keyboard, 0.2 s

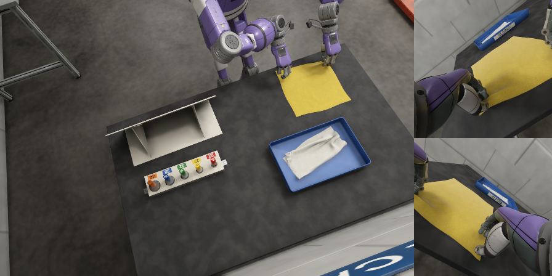R 254 1065 760, 2 100 -9, 30 -10 -95, 28, tips 15 26 125, 24 68 125, 6 69 126, -10 40 65. L 458 1078 815, 2 100 -6, -30 6 95, 6, tips 16 -39 123, 24 -60 126, 7 -61 126, -10 -41 66. Base. Camera 1092, -9 92 38, 100 10 0

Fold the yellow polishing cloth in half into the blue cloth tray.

R> z5 L> x6 thumb 1 -10 -4 index -1 6 -2 middle -1 6 -2 ring 0 0 -2
